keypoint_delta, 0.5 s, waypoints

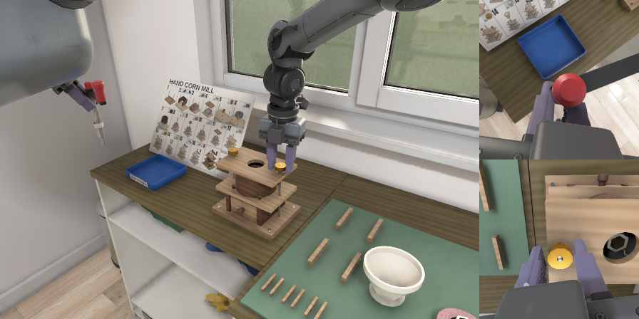R 86 412 707, 0 100 0, -89 -1 46, 34. L -438 323 929, 57 82 6, 12 0 -99, 15. Base. Camera 1366, -1 49 87, 100 3 0

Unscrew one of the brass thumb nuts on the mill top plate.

R499500500452500476550500525 L499499500500499516503499486 B500500500
